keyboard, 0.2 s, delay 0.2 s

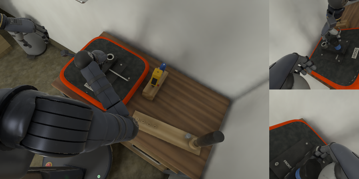R -149 732 479, -1 100 0, 30 0 95, 46, tips 13 16 124, 24 78 125, 6 77 125, -10 41 57, -22 41 52. L -402 602 504, 9 99 4, -92 10 -37, 61, tips 15 -9 125, 21 -85 126, 4 -85 125, -12 -86 122, -27 -88 109. Base. Camera 902, 5 90 43, 100 -6 0

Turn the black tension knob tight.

R> e16 z3 thumb -2 -9 1 index 0 6 1 middle 0 5 1 ring 0 -2 0 little 0 -1 1
